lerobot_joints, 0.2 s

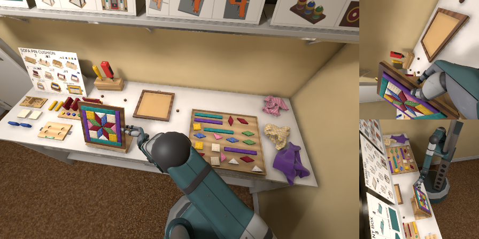R joints -91 62 101 -62 124, 29 692 147, -51 84 18, 65 51 -56, 3, tips 15 33 125, 17 58 126, 6 45 63. Torso joints 684. Base. Head 46 58. Camera -12 223 821, 37 38 -85, 72 -69 0
{"j1.pos": -91.0, "j2.pos": 62.4, "j3.pos": 100.8, "j4.pos": -62.0, "j5.pos": 124.4, "grip.pos": 4, "thumb_x.pos": 15.5, "thumb_y.pos": 33.4, "thumb_z.pos": 124.8, "index_x.pos": 16.7, "index_y.pos": 58.4, "index_z.pos": 125.8, "middle_x.pos": 6.3, "middle_y.pos": 45.2, "middle_z.pos": 62.5, "t1.pos": 683.8, "forward.pos": 0.0, "left.pos": 0.0, "turn_left.pos": 0.0, "pan.pos": 46.0, "tilt.pos": 57.9}

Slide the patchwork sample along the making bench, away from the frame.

{"j1.pos": -91.2, "j2.pos": 62.4, "j3.pos": 100.8, "j4.pos": -62.2, "j5.pos": 124.4, "grip.pos": 0, "thumb_x.pos": 19.6, "thumb_y.pos": 55.4, "thumb_z.pos": 115.8, "index_x.pos": 19.5, "index_y.pos": 36.8, "index_z.pos": 116.9, "middle_x.pos": 6.3, "middle_y.pos": 45.2, "middle_z.pos": 62.4, "t1.pos": 683.9, "forward.pos": 0.1, "left.pos": 0.0, "turn_left.pos": 0.0, "pan.pos": 46.0, "tilt.pos": 58.0}
